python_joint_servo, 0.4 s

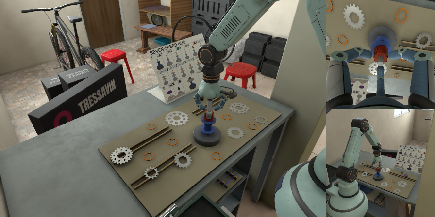R joints -2 24 116 -4 36 -64, 432 4 967, -1 -4 -100, 36 93 -4, 41, tips 0 -29 132, 24 14 131, -24 14 132. Torso joints 319. Base. Camera -4 570 1490, 65 -50 -58, -63 -77 -4
arm.servo_j([-0.031, 0.420, 2.031, -0.072, 0.630, -1.115])
arm.gripper.move(0.041)
arm.move_thumb(0.000, -0.029, 0.132)
arm.move_index(0.024, 0.014, 0.131)
arm.move_middle(-0.024, 0.014, 0.132)
torso.move(0.319)
base.move(0.000, 0.000, 0.000)

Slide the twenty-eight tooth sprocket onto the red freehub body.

arm.servo_j([-0.025, 0.502, 1.835, -0.041, 0.743, -1.077])
arm.gripper.move(0.098)
arm.move_thumb(0.000, -0.057, 0.147)
arm.move_index(0.052, 0.030, 0.146)
arm.move_middle(-0.052, 0.030, 0.147)
